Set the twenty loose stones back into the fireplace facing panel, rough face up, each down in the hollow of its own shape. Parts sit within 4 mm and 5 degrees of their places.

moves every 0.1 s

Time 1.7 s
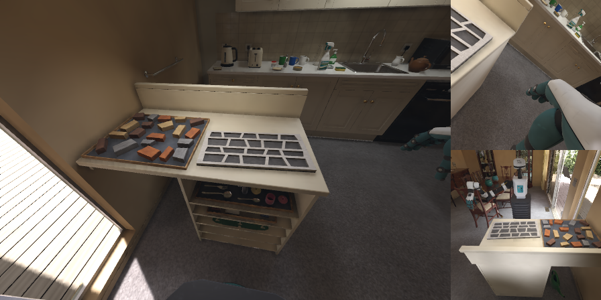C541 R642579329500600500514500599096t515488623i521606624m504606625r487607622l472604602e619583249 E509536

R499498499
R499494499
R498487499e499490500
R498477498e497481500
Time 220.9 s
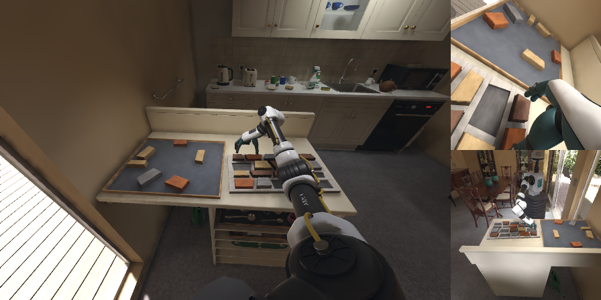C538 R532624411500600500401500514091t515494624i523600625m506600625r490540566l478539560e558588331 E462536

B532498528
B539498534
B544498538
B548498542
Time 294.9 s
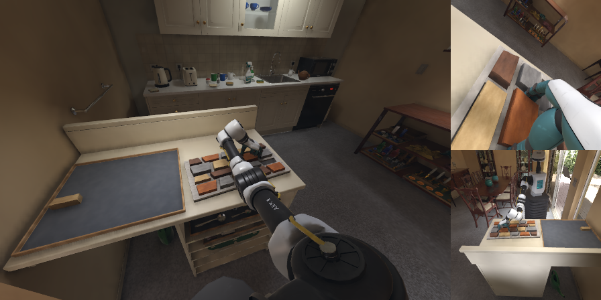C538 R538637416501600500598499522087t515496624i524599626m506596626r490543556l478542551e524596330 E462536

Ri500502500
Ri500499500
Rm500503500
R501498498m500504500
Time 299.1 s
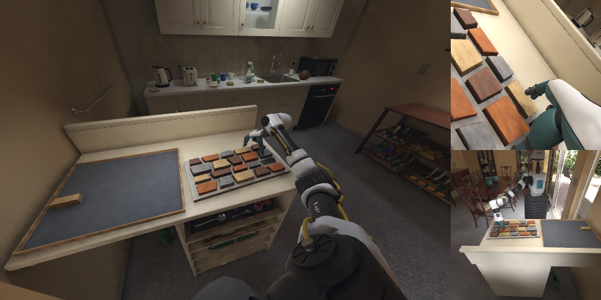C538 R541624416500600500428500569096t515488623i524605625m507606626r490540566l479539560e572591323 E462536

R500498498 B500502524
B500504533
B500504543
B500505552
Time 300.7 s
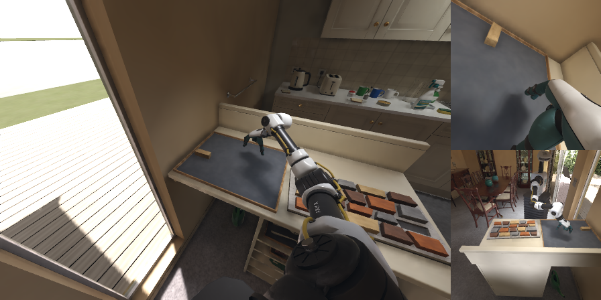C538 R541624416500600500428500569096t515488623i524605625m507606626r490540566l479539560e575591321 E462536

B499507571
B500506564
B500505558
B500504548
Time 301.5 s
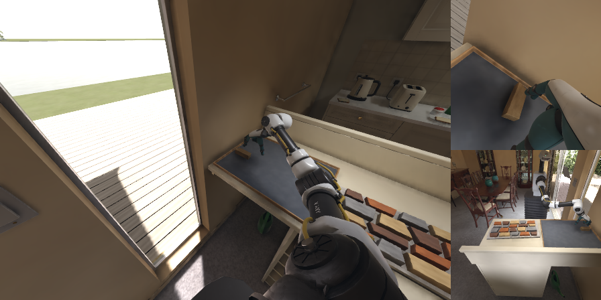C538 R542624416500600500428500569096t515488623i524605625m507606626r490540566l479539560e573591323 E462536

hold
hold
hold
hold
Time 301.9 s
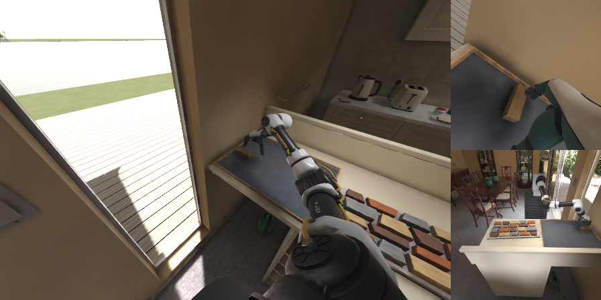C538 R541624416500600500428500569096t515488623i524605625m507606626r490540566l479539560e572591323 E462536

R494500503
R489502508
R480503514
R476503518
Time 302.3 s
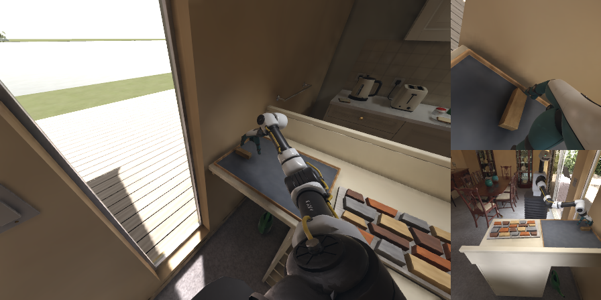C538 R536625421499600500428500569096t515488623i524605625m507606626r490540566l479539560e564592327 E462536

R477502516
R483502512
R491507505501499499500
R497513500
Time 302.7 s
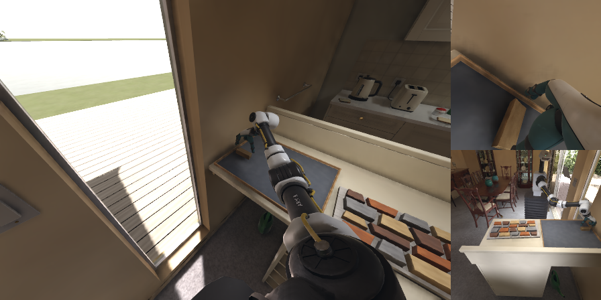C538 R531628425500600500427500568096t515488623i524605625m507606626r490540566l479539560e552591331 E462536

R500517498
R500517498
R499514498
R500510498
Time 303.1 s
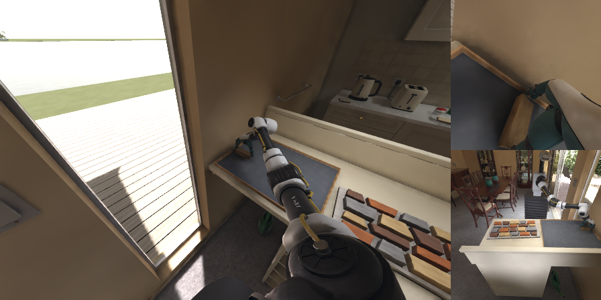C538 R531635425500600500427500568096t515488623i524605625m507606626r490540566l479539560e550593331 E462536

R500505498
hold
R500498497
hold
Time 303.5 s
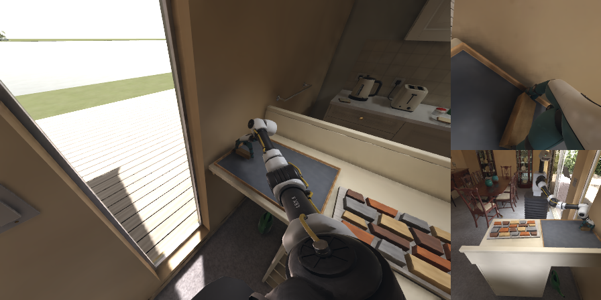C538 R531637425500600500427500568096t515488623i524605625m507606626r490540566l479539560e550593331 E462536

hold
Rt500515501i500488501m500489500
hold
Rm500489499
R500497498t500507502i499497501m500499500
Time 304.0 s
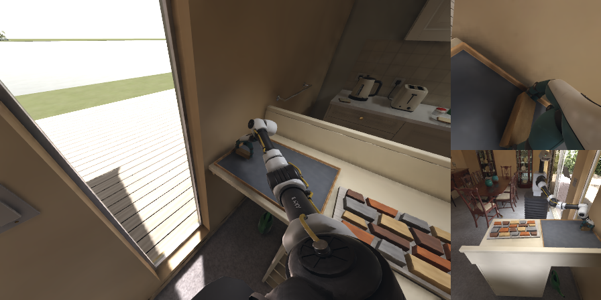C538 R531637425500600500427500568086t515497624i524599625m507597625r490540566l479539560e550593330 E462536

Rt501525502i499487503m500491500r500501498l500500498
Rt502543498i498477503m499482500r500500497l500500497
R500495498t503549495i498473502m499479498l501500497
R500491498t503548494i498472501m499478498r500500497l501501497
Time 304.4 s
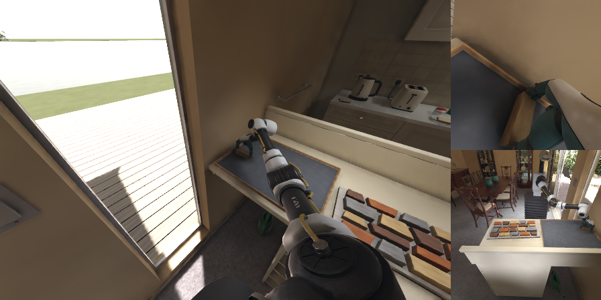C538 R531636425500600500427500568084t514499625i524599626m506596626r490540563l479539557e550593330 E462536

R500483498r500500497
R500473498m500478498l500500498
R501470497500502500500r500500497l500500498
R502474497500506500500
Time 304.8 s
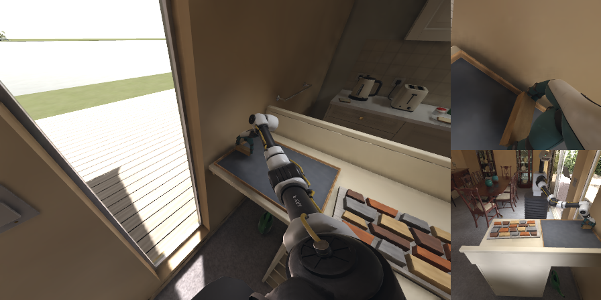C538 R531629425500600500427500569083t514499625i524599625m506596626r490540560l479539555e551591331 E462536

R505483496500512500500r500501497l500501498
R510488496500520500500
R514491495500528500500
R516494494500533500500r499501498l500501498
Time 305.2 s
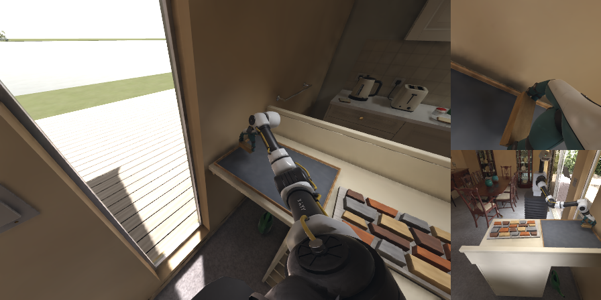C538 R535624424500600500447500585083t514499625i524599625m506596626r491541558l479540553e557595327 E462536

R517497494500536500500
R518497494500537500500
R517498494500538500500t504547494r500502499
R517498494500537500500
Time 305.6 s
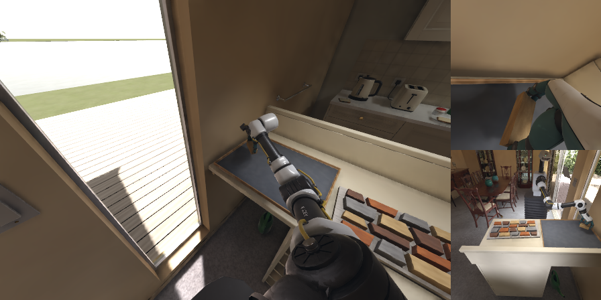C538 R542624423500600500494500600083t515499625i524599625m506596626r490542556l478541551e561600323 E462536

R517498494500537500500
R518497494500538500500
R518497494500538500500
R518497495500537500500
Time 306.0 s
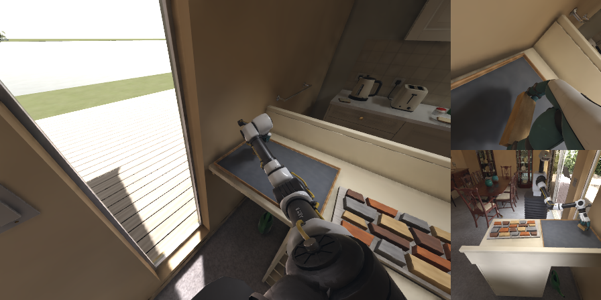C538 R549624421500600500544500590083t515499625i524599625m506596626r490543556l478541551e555602324 E462536

R518498495500537500500
R517498494500537500500
R516497494500535499500
R515497494499532499500
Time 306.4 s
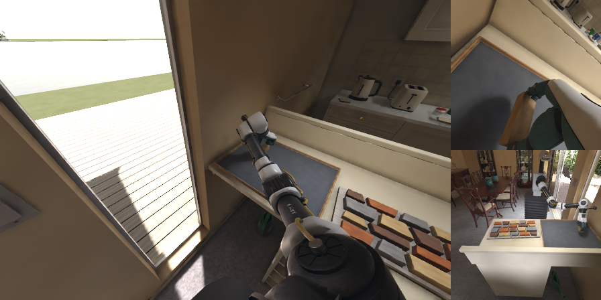C538 R556624420500600501582500557083t515499625i524599625m506596626r490543556l478541551e546599328 E462536

R512497495499526500500
R508497496500518500500
R504497497500509500500
R502498497500504500500
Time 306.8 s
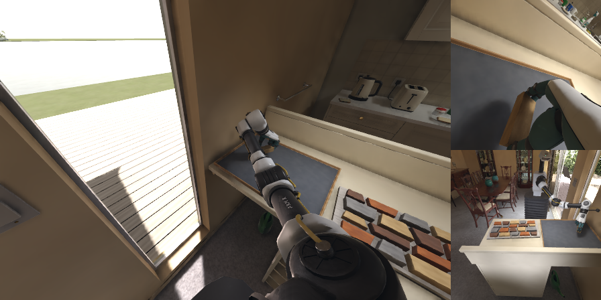C538 R560624419500600500594500533083t515499625i524599625m506596626r490543556l478541551e540595331 E462536

R501497498500501500500
hold
hold
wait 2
B500500498
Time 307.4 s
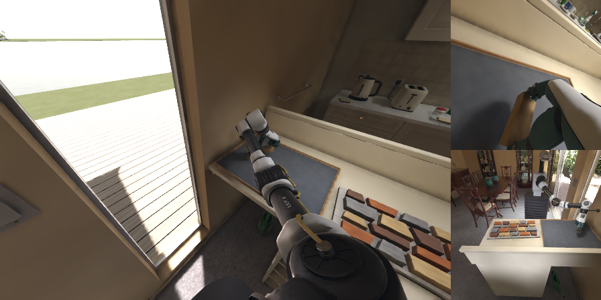C538 R560624419500600500595500533083t515499625i524599625m506596626r490543556l478541551e540594331 E462536

Rt502547494i498472501l500501500 B500500492
B499499482
B498499471
B498499462
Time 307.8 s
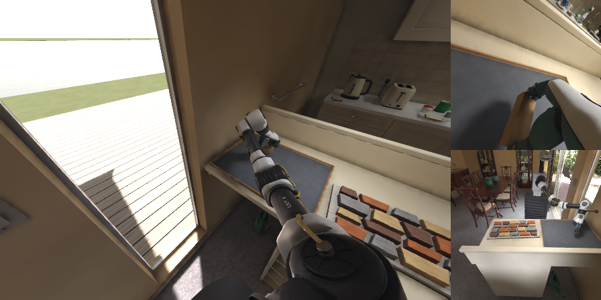C538 R560624419500600500595500533083t515499625i523599625m506596626r490543556l478542551e541594331 E462536

R501497497 B498499453
B498498444
B497498436
B496498430
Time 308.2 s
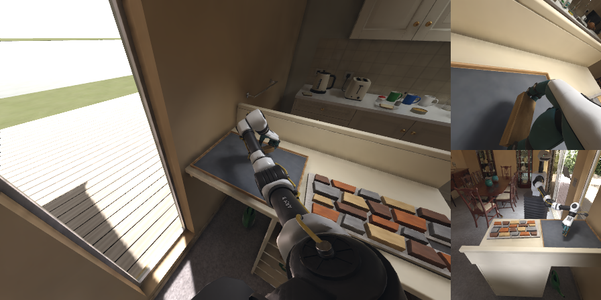C538 R560624419500600500595500533083t515499625i523599625m506596626r490543556l478542551e540594331 E462536

B496498426
B496498420
B496498416
B496498414
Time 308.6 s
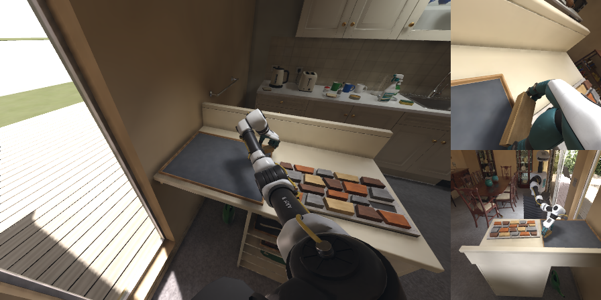C538 R560624419500600500595500533083t515499625i523599625m506596626r490543556l478542551e540594331 E462536

B496498414
B496498414
B496498415
B496498417
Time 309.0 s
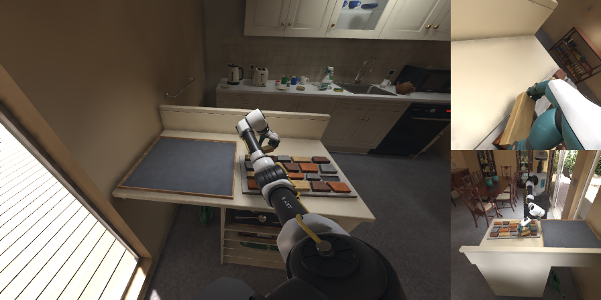C538 R560624419500600500595500533083t515499625i523599625m506596626r490543556l478542551e540594331 E462536

B496498422
B496498426
B497498431
B497499439
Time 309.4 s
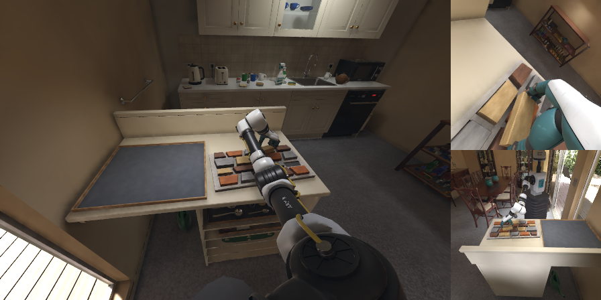C538 R560624419500600500595500533083t514499625i523599625m506596626r490543556l478542551e540594331 E462536

B497499447
B498499456
B499499464
B499499474
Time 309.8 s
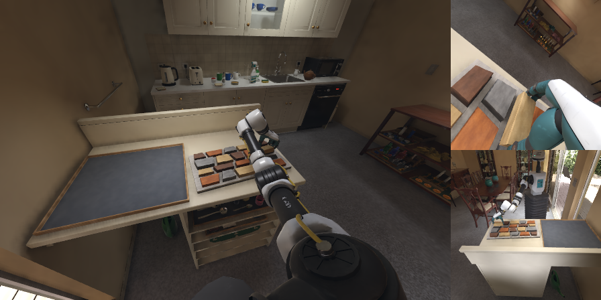C538 R560624419500600500595500533083t514499625i523599625m506596626r490543556l478542551e540594331 E462536

B499499484
B500500493
hold
hold
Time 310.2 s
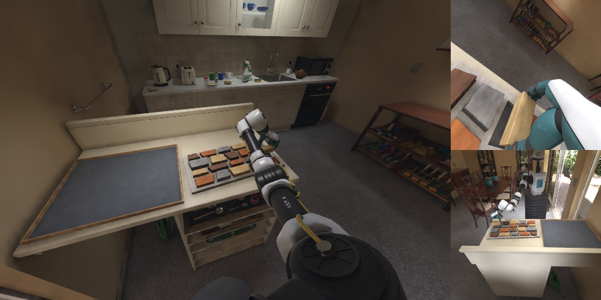C538 R560624419500600500595500533083t514499625i523599625m506596626r490543556l478542551e540594331 E462536

hold
hold
hold
R500502499
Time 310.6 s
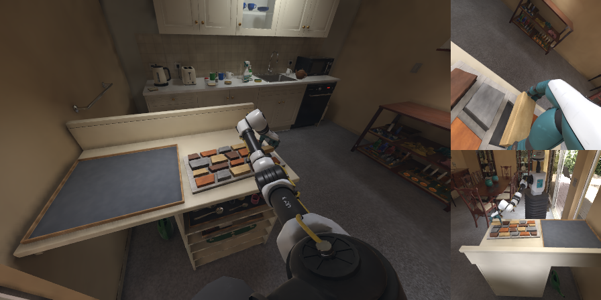C538 R560624419500600500595500533083t514499625i523599625m506596626r490543556l478542551e540594331 E462536

R500508501
R500513501
R501515500
R501514498
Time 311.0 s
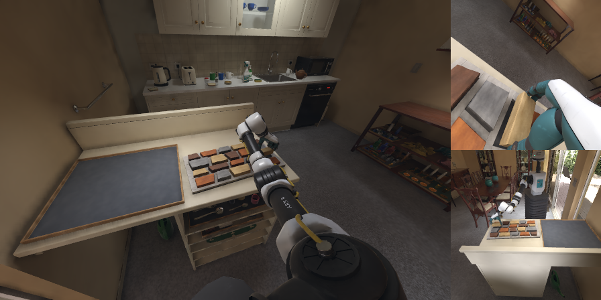C538 R560629420500600500595500533083t514499625i523599625m506596626r490543556l478542551e539595331 E462536

R500511498
R499508498
R499508498
R500506498
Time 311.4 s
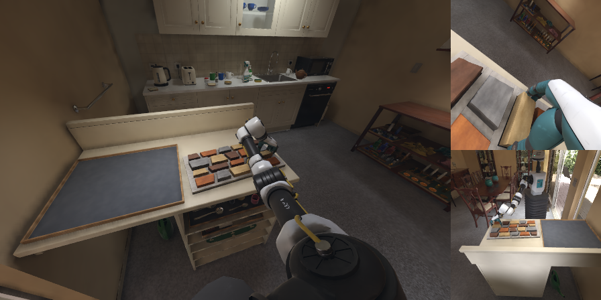C538 R560634420500600500595500533083t514499625i523599625m506596626r490543556l478542551e539596330 E462536

R500505498t503546494i498471501
R500502498
hold
hold
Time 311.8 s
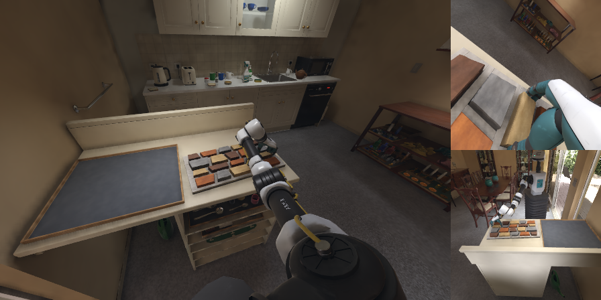C538 R560636420500600500595500533083t514499625i523598626m506596626r490543556l478542551e539596330 E462536

R500499498t501524501i499486502m500489500
Rt500500501i500500501m500499500
Rt500498500i500502500m500502500
Rt500497500i500503500m500504500
hold
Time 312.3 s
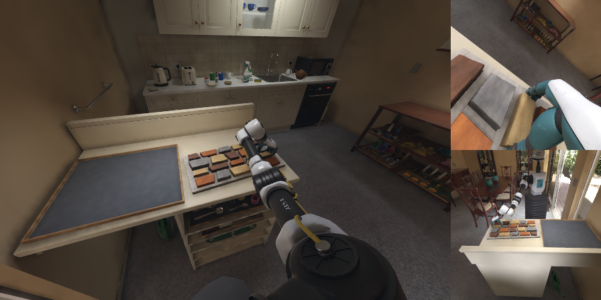C538 R560636420500600500595500533090t514495625i524601626m506598626r490543556l478542551e539596331 E462536

hold
R500496498
R500492497t501501500
R500486498
